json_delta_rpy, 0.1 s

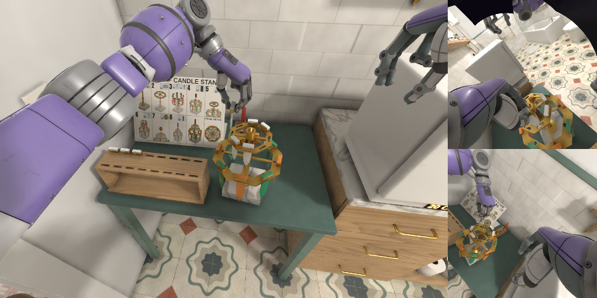R 460 -221 1242, 0 0 -100, 97 25 0, 41, tips 15 19 124, 23 75 125, 7 75 126, -10 40 66. L 587 55 1097, 0 0 -100, 14 99 0, 7, tips 15 -36 124, 24 -59 125, 6 -57 125, -10 -43 56. Base. Camera 124 12 1399, 70 10 -71, 14 -99 0

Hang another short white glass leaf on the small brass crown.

{"left": {"position": {"x": -0.1, "y": -0.2, "z": -1.1}, "grip": 0.00}}
